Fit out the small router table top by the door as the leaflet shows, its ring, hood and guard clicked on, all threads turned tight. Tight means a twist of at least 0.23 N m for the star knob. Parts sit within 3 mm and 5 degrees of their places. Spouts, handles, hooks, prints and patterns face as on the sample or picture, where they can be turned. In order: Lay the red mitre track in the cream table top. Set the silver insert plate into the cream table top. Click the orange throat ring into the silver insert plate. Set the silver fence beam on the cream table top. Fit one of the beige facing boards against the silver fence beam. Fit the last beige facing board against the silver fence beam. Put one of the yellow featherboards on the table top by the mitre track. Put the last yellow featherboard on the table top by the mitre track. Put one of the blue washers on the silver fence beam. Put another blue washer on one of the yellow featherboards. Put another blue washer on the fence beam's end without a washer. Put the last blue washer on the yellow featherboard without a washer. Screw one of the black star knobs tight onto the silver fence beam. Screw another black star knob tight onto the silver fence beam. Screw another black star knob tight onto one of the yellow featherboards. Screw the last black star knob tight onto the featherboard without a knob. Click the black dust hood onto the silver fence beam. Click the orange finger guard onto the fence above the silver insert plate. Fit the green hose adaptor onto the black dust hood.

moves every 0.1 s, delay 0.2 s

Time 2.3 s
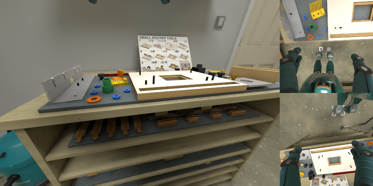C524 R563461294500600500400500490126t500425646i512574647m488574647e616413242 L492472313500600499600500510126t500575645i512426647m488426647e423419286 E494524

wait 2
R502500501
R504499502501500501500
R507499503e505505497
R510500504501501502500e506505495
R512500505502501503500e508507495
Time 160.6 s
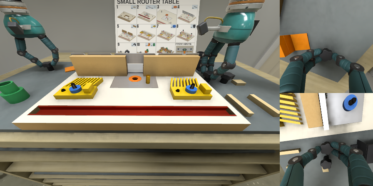C537 R557533321501600500509500600026t500477646i512520647m488521647e616469276 L405534343499600499410498456024t500522646i512480646m488481647e380463275 E500538

Rt500519492i500488495m500486495 Li500521492
Rt500518493i500487495m500485495 Lm500521492
Ri500486495 Lt500475489
hold
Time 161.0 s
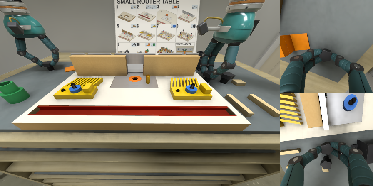C537 R557533321501600500509500600022t500480645i512519646m488519646e616469276 L405534343499600499410498456021t500519645i512480646m488482646e380463275 E500538

hold
R500495500 L500495500
R500488500 L501489499
R499476500500499500500 L508482498
R498465501500497500500 L518477497500501500500
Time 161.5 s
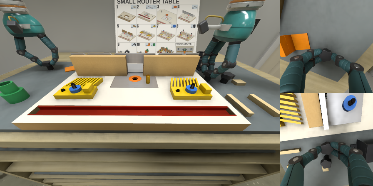C537 R557532321501600500509500600022t500480645i512519646m488519646e616468276 L405532343499600499410498456021t500519645i512480646m488482646e380463274 E500538

R493454505500492500500 L533474496500502500500
R487450508500485500500 L546475493500503500500
R479458512500476500500 L554478492500503500500
R473473516500468500500 L557481491500503500500
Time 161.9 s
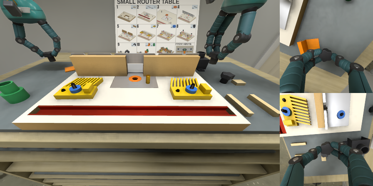C537 R555515322500600500500500600022t500480645i512519646m488519646e615462277 L416522342499600500409499458021t500519645i512480646m488482646e381460276 E500538

R467493521499462500500 L559486491499504499500e523494520
R465509523500459500500 L559490491499504499500
R470522519500465500500t500518493i500485495m500484495 L552498492500503500500
R478528513500474500500t500521491i500483494m500482494 L542505493500502500500
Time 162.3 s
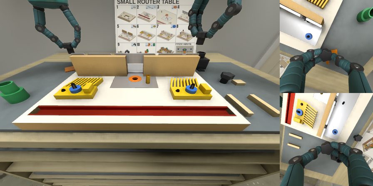C537 R543507330500600499452501588022t500480645i512519646m488519646e605459286 L441515338499600499407499463021t500519645i512480646m488482646e389457283 E500538

R488525507500485500500t500522490i500482493m500481493 L525509496
R495516503501493500500t500523490m500480493 L511510499
R498508501t500525489i500481492m500479492 L503508500
R499504500
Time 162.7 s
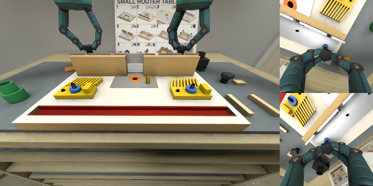C537 R535517335500600499426501567022t500480645i512519646m488519646e595464292 L456517335499600499406498465021t500519645i512480646m488482646e398458289 E500538

hold
L500500500500501500500
hold
hold
